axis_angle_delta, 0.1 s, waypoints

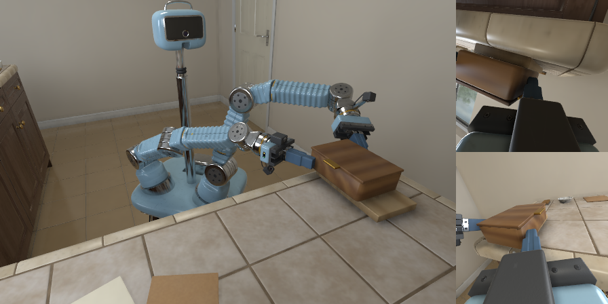R 351 566 961, 39 92 0, 92 -39 2, 0. L 281 694 968, 86 32 -39, -40 91 -12, 0. Camera 975 576 1320, -82 -30 -48, -34 94 -1

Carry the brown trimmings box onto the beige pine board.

right position: -0.2 -1.0 -0.2; rotation: -0.01 0.11 0.99 1.2; gripper: 0.0
left position: -0.8 0.9 -0.1; rotation: -0.27 0.18 -0.95 1.9
